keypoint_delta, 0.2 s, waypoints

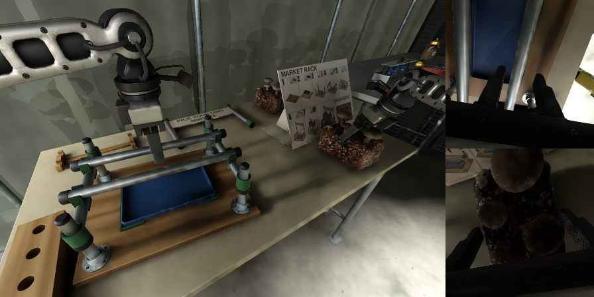R 457 343 546, -18 92 35, 89 0 45, 110. L -138 238 311, 1 100 0, 38 0 -93, 40. Base. Camera 443, 0 60 80, 100 0 0

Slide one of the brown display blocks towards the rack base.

R499500500506501502498499498 B500500500
